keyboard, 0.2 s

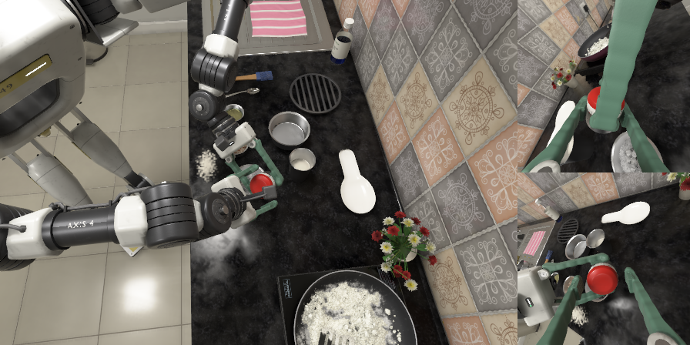R 20 705 318, 42 72 55, 47 35 -81, 84. L 36 733 338, 58 51 -63, -77 61 -21, 58. Camera 1761, 2 89 45, 100 -2 0

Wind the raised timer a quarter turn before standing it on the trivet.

R> a5 r10 s8 L> x9
